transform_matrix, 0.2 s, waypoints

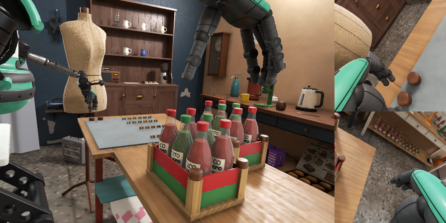R 354 -423 360, 0 1 -100, 94 -35 -1, 96, tips 15 -12 123, 21 106 124, 4 106 125, -13 107 122, -28 104 102. L 467 676 83, 0 -1 -100, -58 -81 1, 46, tips 14 -16 124, 23 -78 126, 7 -77 125, -10 -40 66, -21 -39 59. Base. Camera 93 -646 368, 57 80 -21, 82 -57 6
right matrix: 0.352 0.936 -0.004 0.354 0.936 -0.352 0.009 -0.423 0.007 -0.006 -1.000 0.360; gripper: 0.096; thumb: 0.015 -0.012 0.123; index: 0.021 0.106 0.124; middle: 0.004 0.106 0.125; ring: -0.013 0.107 0.122; little: -0.028 0.104 0.102
left matrix: 0.812 -0.584 0.003 0.467 -0.584 -0.812 -0.009 0.676 0.008 0.006 -1.000 0.083; gripper: 0.046; thumb: 0.014 -0.016 0.124; index: 0.023 -0.078 0.126; middle: 0.007 -0.077 0.125; ring: -0.010 -0.040 0.066; little: -0.021 -0.039 0.059
base: 0.000 0.000 0.000

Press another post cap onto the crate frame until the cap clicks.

right matrix: 0.352 0.936 -0.005 0.355 0.936 -0.352 0.009 -0.423 0.007 -0.008 -1.000 0.359
left matrix: 0.817 -0.577 0.000 0.467 -0.577 -0.817 -0.001 0.681 0.000 0.001 -1.000 0.069; thumb: 0.015 -0.016 0.124; little: -0.021 -0.039 0.060
